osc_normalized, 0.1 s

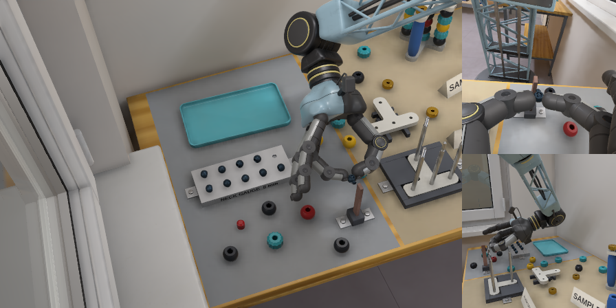R 512 203 878, -92 1 -38, -3 99 10, 7, tips 0 -17 159, 30 94 176, 0 14 160, -30 94 176. Base. Camera -47 462 1715, 62 -6 -78, -19 -98 -8

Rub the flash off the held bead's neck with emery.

[0.003, -0.032, 0.002, -0.056, -0.014, -0.107, 1.00, 0.000, 0.000, 0.000, 0.000, 0.000, 0.000, 0.000, 0.000, 0.000, 0.000, 0.000, 0.000, 0.000, 0.000, 0.000]
